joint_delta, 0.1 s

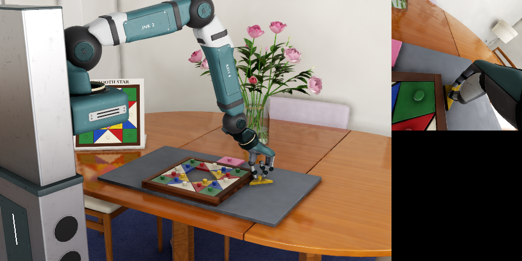R joints 20 69 96 -22 10, 605 -179 738, 4 10 -99, 88 -48 -1, 4, tips 15 32 124, 16 57 125, 7 44 69. Torso joints 703. Base. Camera -628 -1034 1338, 70 65 -29, 68 -73 -1

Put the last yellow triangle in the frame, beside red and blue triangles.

R497462535503503496t500503499i501496499m500500500 B500500500
